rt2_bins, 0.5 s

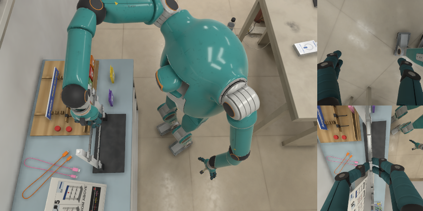R 504 -4 1081, 4 -1 -100, -86 51 -4, 0, tips 0 -7 143, 12 9 146, -12 9 146. L 30 364 351, 0 0 -100, 2 -100 0, 126, tips 0 75 145, 12 -74 147, -12 -74 147. Base. Camera 452 364 1916, -23 -33 -92, -85 53 3

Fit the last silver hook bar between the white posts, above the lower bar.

0 130 127 112 129 129 127 255 128 127 129 128 127 127 128 128 128 128 128 128 128 128 128 0 128 128 128 128 128 128 128 128 128 128 128 128
